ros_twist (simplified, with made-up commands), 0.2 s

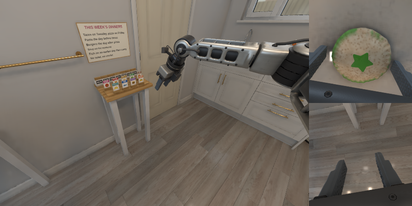R 593 -209 1115, 43 21 -88, 44 -90 0, 50. L 323 704 902, -1 0 -100, 97 24 -1, 110. Base. Head -17 36. Camera 124 -26 1368, 78 -24 -58, -30 -95 0

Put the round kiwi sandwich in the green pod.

right_twist: {linear: {x: 0.000, y: 0.000, z: 0.000}, angular: {x: 0.00, y: 0.00, z: 0.00}}
right_gripper: {position: 0.050}
left_twist: {linear: {x: 0.000, y: 0.002, z: -0.027}, angular: {x: 0.00, y: 0.00, z: 0.00}}
left_gripper: {position: 0.110}
cmd_vel: {linear: {x: 0.000, y: 0.000}, angular: {z: 0.00}}
head: {pan: 0.00, tilt: 0.00}
